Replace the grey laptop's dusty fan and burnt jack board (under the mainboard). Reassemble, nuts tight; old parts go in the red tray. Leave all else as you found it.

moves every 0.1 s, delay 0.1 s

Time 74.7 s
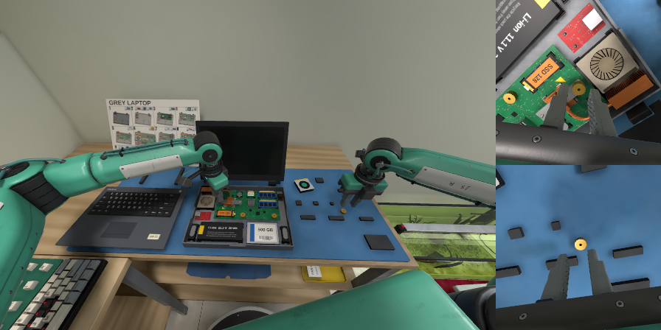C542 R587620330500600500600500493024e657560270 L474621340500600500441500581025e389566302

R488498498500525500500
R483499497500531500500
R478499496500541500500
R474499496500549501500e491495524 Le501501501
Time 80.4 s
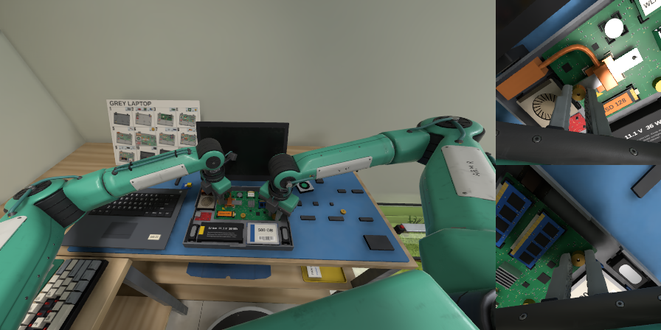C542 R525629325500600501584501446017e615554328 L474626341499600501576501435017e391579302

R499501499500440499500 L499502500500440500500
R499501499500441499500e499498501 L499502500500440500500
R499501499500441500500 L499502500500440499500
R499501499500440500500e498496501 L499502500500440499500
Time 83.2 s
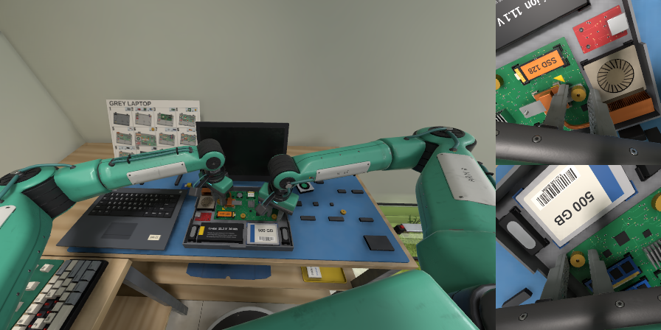C542 R525630325500600500418500557023e616560327 L474627341499600501426499567023e390570302

R499499499500465500500e500497501 L499499499500465500500
R499499499500445500500 L499499499500445500500
R499499499500441500500e498495501 L499499499500441500500e501505500
R499499499501441500500 L499499499500440500500
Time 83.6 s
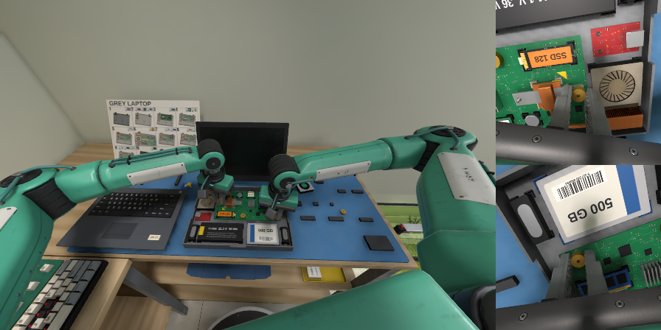C542 R525630325500600500401500512017e616559328 L474627341499600501403499524017e390571302

R499499499501441500500 L499499499500440500500
R499499499501441499500e498496501 L499499499500441500500e501504500
R499499499501441499500 L499499499500441500500
R499499499500441500500e497494501 L500499499500441500500
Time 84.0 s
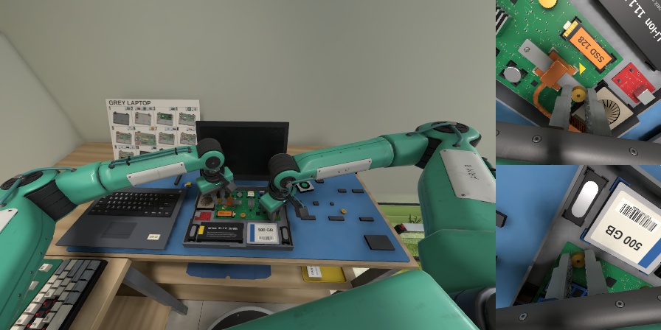C542 R525629325500600500429500430017e616557328 L474626341499600501421500439017e390572302

R499499499500441500500 L500499499500441500500
R499499499500441500500 L500499499500441499500
R499499499501441500500 L500499499500441499500
R499499499501441500500e498496501 L500499500500441499500e501506500
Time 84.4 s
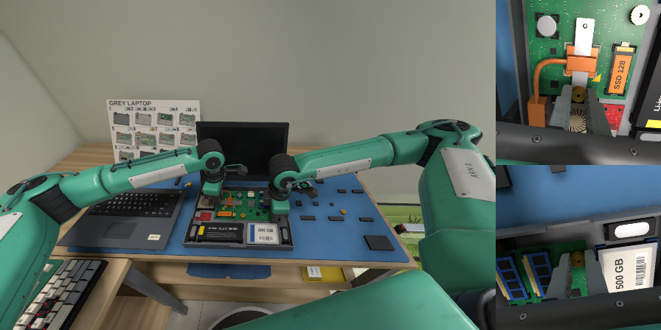C542 R525630325500600500510500401017e615556328 L474627341499600501498501400017e390576302

R499499499500441499500 L500499500500441500500
R499499499500441499500 L500499500500441500500
R499499499500441500500e498495501 L499499500500441499500
R499499499500441500500 L499499500500441499500
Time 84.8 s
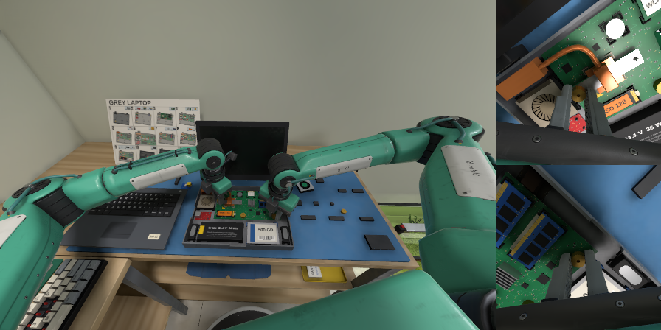C542 R525629325500600500584500446017e615554328 L474626341499600500577501436017e391578302

R499499499500441500500 L499499500500441499500
R499499499500441500500 L499499500500441500500
R499499499501441500500e498496500 L499499500500441500500e503509500
R499499499501441500500 L499499500501441500500
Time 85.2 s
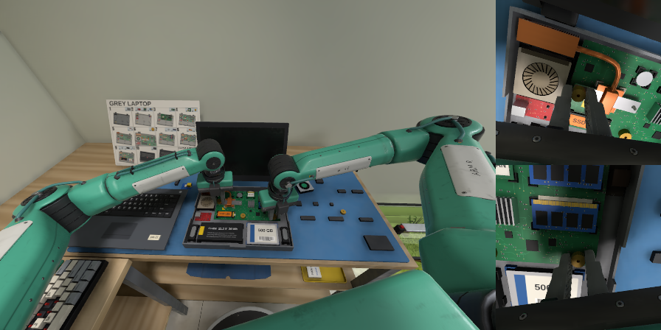C542 R525630325500600500595500532017e615553328 L474627340499600500598501520017e391583301

R499499499500445499500 L499499500501445500500
R499500499500466499500 L499499500500466500500
R499500499500488500500 L499499500500488500500
hold
